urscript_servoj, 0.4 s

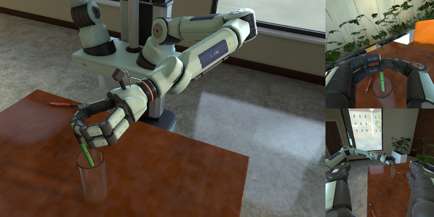R joints -4 12 -15 103 42 95 -51, 567 -108 411, 19 98 -9, 98 -20 -9, 152, tips 0 -92 177, 15 90 178, -15 90 178. L joints 59 51 69 94 -4 2 13, 827 308 228, 87 -45 -21, -49 -86 -17, 2, tips 0 14 158, 15 -9 160, -15 -10 160. Torso joints 350. Camera 1138 612 604, -76 -27 -59, -38 92 6
servoj([-0.0688, 0.2172, -0.2538, 1.8024, 0.7385, 1.6573, -0.8829]) # right
rq_move(0) # right
set_thumb([0.000, -0.092, 0.177]) # right
set_index([0.015, 0.090, 0.178]) # right
set_middle([-0.015, 0.090, 0.178]) # right
servoj([1.0376, 0.8962, 1.1989, 1.6474, -0.0684, 0.0425, 0.2215]) # left
rq_move(252) # left
set_thumb([0.000, 0.014, 0.158]) # left
set_index([0.015, -0.009, 0.160]) # left
set_middle([-0.015, -0.010, 0.160]) # left
set_torso([0.350])

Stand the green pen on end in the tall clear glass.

servoj([1.0621, 0.9882, 1.2013, 1.6669, -0.1015, 0.0024, 0.1804]) # left
rq_move(255) # left
set_thumb([0.000, 0.013, 0.157]) # left
set_index([0.015, -0.009, 0.159]) # left
set_middle([-0.015, -0.009, 0.159]) # left
